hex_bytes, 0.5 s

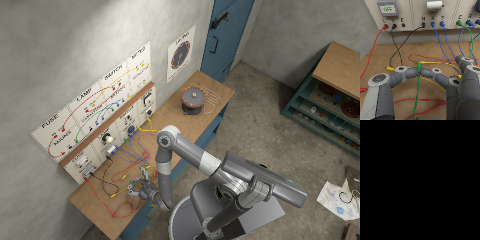R -183 1473 452, -75 41 52, 60 10 79, 4, tips 0 -17 160, 30 94 176, 0 11 161, -30 95 177. Base. Camera 2381, 6 85 53, 100 -7 0

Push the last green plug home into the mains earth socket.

93E6879748658808F7FFF800800800800800800800800800800800800800800800
